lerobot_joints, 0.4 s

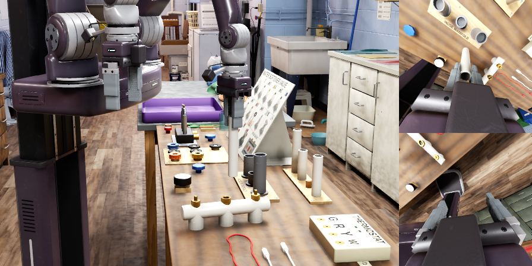R joints 29 -14 22 138 0 34 -29, 234 -283 321, 0 0 -100, 0 -100 0, 94. L joints -21 35 4 122 1 18 68, 377 67 209, 0 -1 -100, 74 -67 1, 26. Torso joints 821. Base. Camera 759 -1335 527, -31 92 -23, 95 32 0
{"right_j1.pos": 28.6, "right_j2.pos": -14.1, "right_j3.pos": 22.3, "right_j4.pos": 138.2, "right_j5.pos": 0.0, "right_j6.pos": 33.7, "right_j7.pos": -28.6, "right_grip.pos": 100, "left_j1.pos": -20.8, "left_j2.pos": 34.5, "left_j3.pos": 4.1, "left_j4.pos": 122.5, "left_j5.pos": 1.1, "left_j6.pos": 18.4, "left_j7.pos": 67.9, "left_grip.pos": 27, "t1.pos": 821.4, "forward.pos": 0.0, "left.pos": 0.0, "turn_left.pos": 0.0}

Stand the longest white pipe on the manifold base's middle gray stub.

{"right_j1.pos": 28.6, "right_j2.pos": -14.1, "right_j3.pos": 22.3, "right_j4.pos": 138.2, "right_j5.pos": -0.1, "right_j6.pos": 33.7, "right_j7.pos": -28.5, "right_grip.pos": 100, "left_j1.pos": -9.2, "left_j2.pos": 34.9, "left_j3.pos": 4.3, "left_j4.pos": 121.0, "left_j5.pos": 0.5, "left_j6.pos": 19.1, "left_j7.pos": 40.0, "left_grip.pos": 0, "t1.pos": 821.4, "forward.pos": -0.2, "left.pos": -0.1, "turn_left.pos": 0.0}
